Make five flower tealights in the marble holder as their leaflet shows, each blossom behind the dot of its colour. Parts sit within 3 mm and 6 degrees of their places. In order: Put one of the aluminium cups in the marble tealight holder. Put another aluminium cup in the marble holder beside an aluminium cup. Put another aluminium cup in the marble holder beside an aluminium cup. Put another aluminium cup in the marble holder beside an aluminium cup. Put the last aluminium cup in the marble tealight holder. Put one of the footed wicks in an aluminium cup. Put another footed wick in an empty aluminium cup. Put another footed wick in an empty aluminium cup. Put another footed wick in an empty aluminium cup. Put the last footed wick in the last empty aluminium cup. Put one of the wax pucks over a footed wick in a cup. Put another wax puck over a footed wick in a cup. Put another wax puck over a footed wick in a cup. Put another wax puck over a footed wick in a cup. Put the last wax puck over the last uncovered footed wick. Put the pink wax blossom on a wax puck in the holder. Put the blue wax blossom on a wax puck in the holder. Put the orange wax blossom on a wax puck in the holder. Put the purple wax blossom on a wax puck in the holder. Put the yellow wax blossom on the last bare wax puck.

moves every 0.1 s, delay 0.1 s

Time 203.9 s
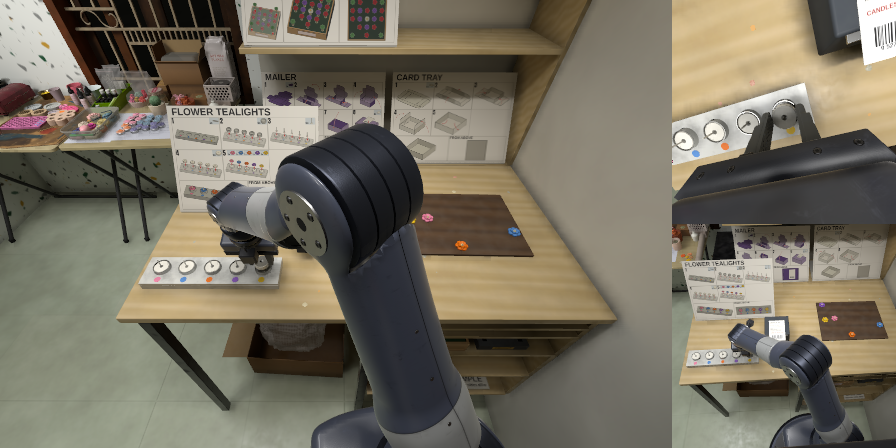C545 R456647359500597524600500499034e503541295 E494545

R501503500
R501501500500500500509
hold
R501499499
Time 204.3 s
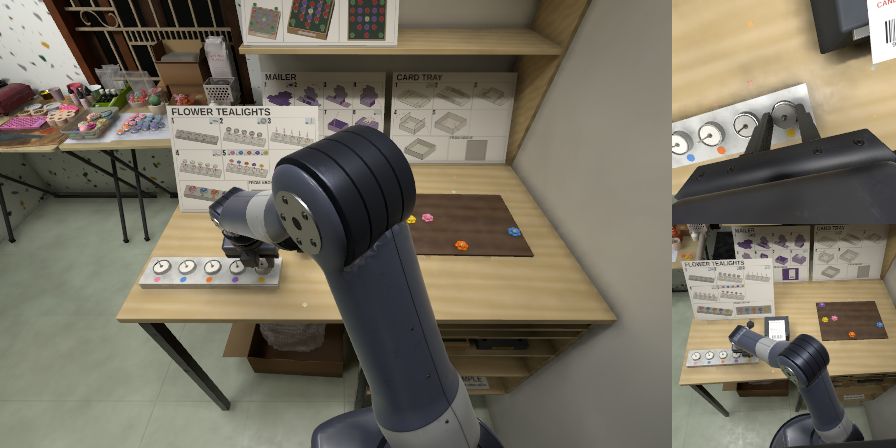C545 R456650359500597524600500499036e502542296 E494545

hold
hold
hold
R501492500
R501482500
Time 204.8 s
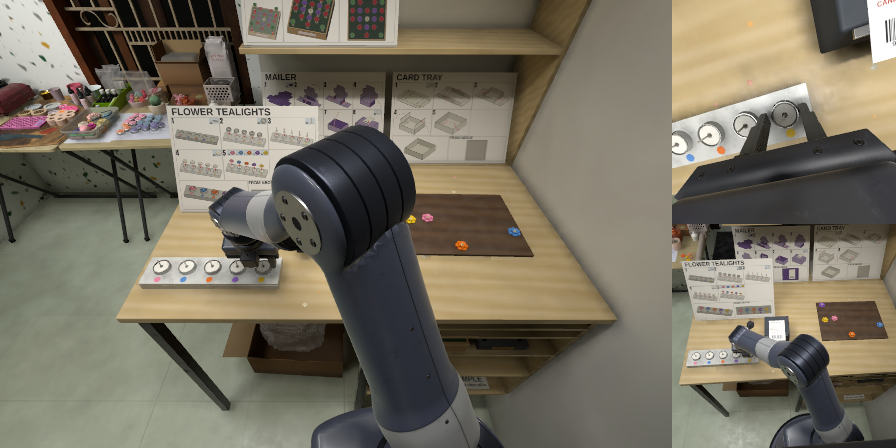C545 R456650359500597524600500499043e502542295 E494545

R503468501
R506457502500502500500
R513455504500503500500
R521460508500503500500
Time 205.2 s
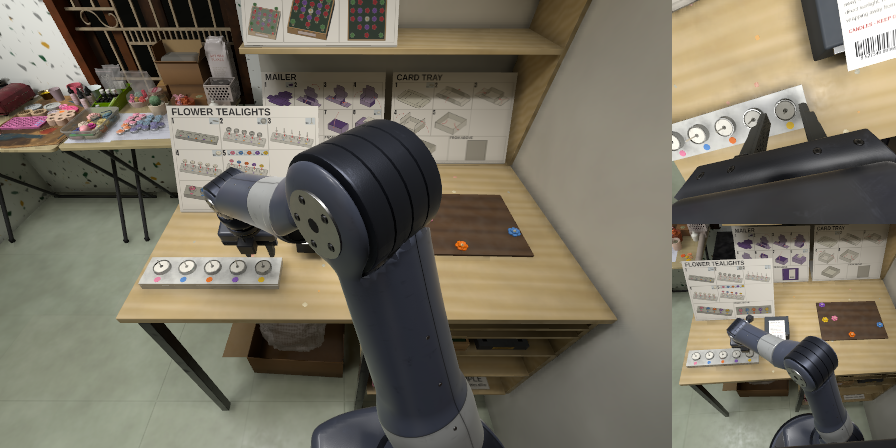C545 R457637359500597524600500498043e507539291 E494545

R530475512500503500500
R538491516500503500500
R545502519500503500500
R549506520500504500500
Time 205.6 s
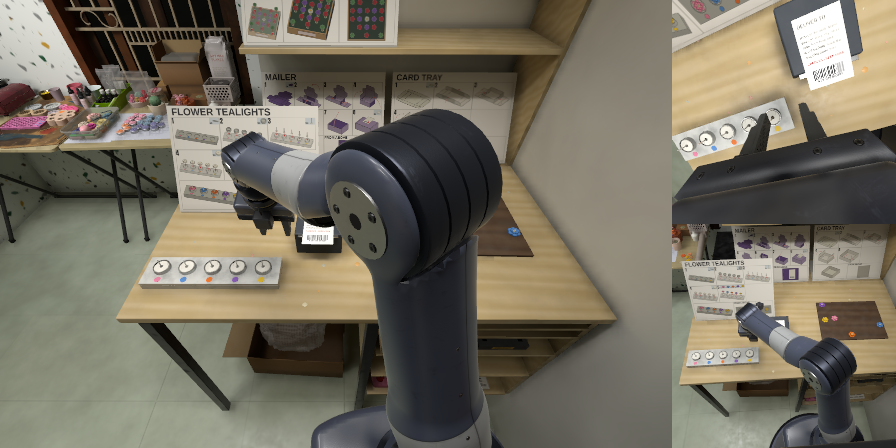C545 R469626365501597524600500494043e515535288 E494545

R550508521500504499500
R550508521500504499500
R551508521500504500500
R551507521500503500500
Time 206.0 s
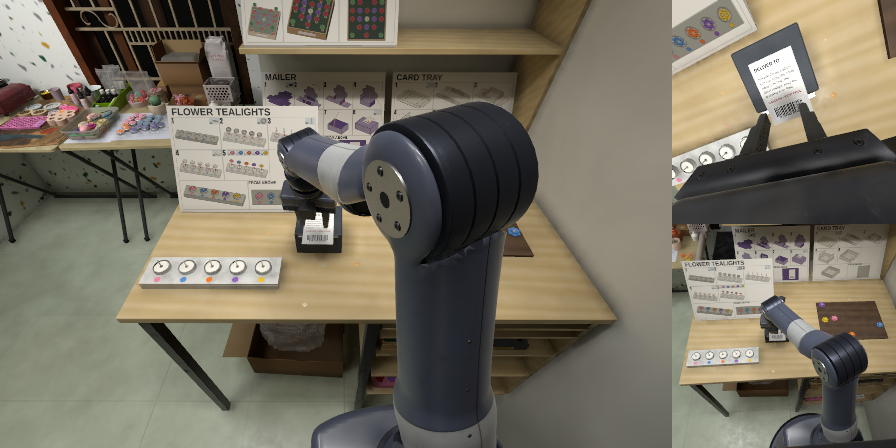C545 R490629374503597524599500488043e521535292 E494545

R551507521501503500500
R550508521501504499500
R550508521500504499500
R550508521500504500500
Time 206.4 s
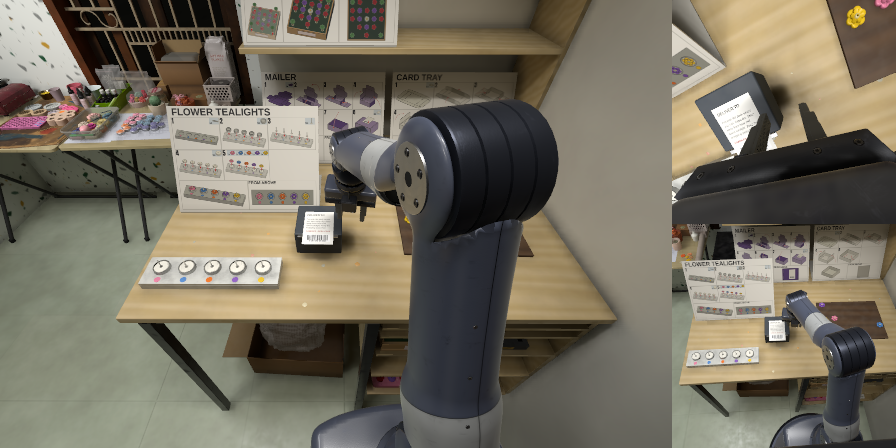C545 R512633384504597524599500483043e527536297 E494545

R550507521501504500500
R550507521500504499500
R550507521500504499500
R550507521500503500500
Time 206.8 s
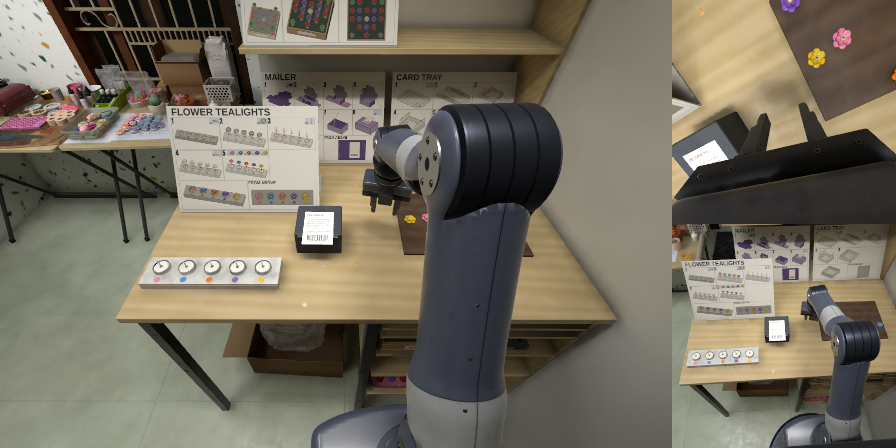C545 R534636393505597523597500477043e534540305 E494545

R549507520501503500500
R549509520501504499500
R545514519500504499500
R538518516500503500500
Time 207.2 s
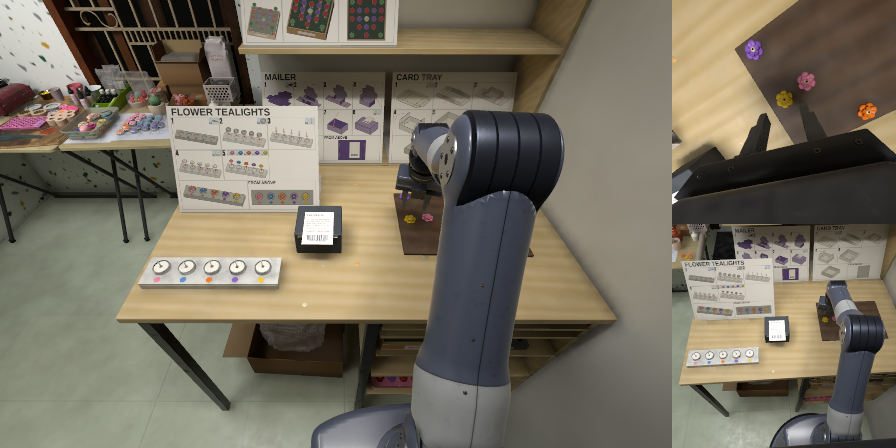C545 R555640403506597523596500472043e543546314 E494545

R523518509501502500500
R510515503
R503509500
hold
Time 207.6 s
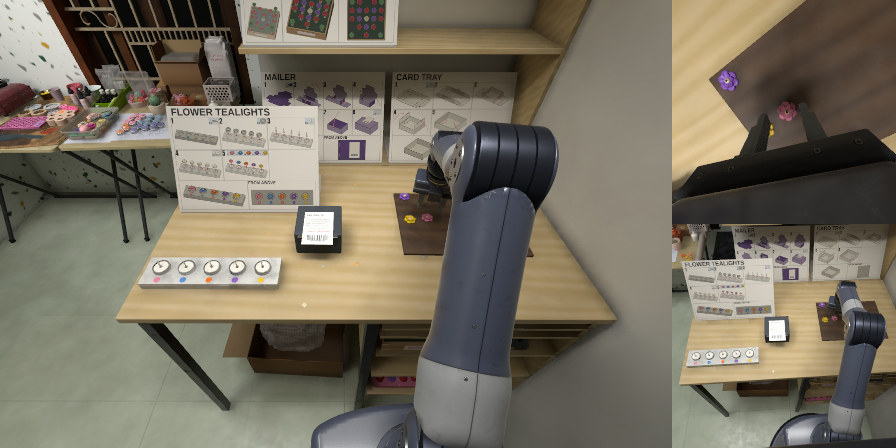C545 R566648408507597523595500469043e548552320 E494545

hold
hold
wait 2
R499499499
R498499499
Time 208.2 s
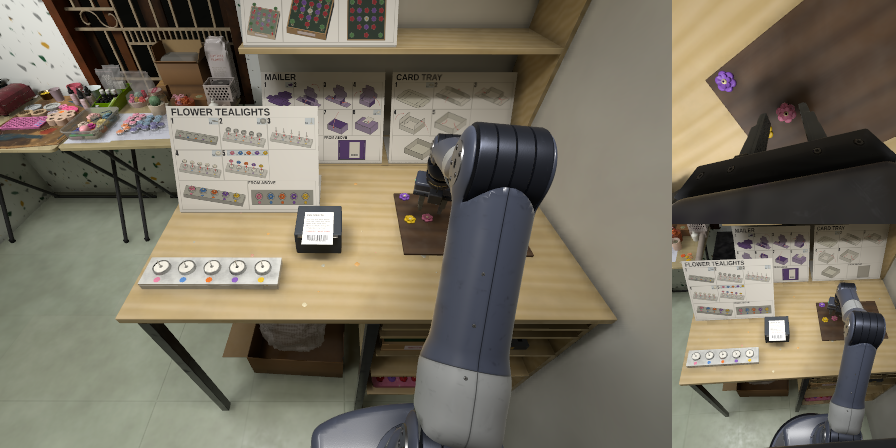C545 R567649408507597523595500469043e548553321 E494545

hold
hold
hold
R500503499
R500508499
